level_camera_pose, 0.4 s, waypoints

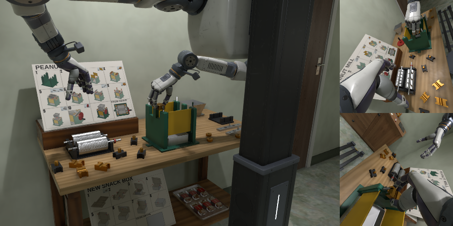R -41 289 1128, -17 95 26, -86 -1 -52, 24, tips 15 26 124, 24 65 125, 6 65 125, -10 43 56, -22 42 51. L -322 213 974, -1 100 0, -38 0 -92, 96, tips 15 12 123, 21 -106 124, 4 -106 125, -13 -107 122, -28 -104 102. Base. Camera 1261, 0 28 96, 100 -1 0
R490572532483595526414499448024t500500500i500500500m500500500r500500500l500500500 L420553494499600500462500408096t500500500i500500500m500500500r500500500l500500500 B500500500

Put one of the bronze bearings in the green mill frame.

R490578532483595526414499448009t502525492i498487496m499488495l501500500
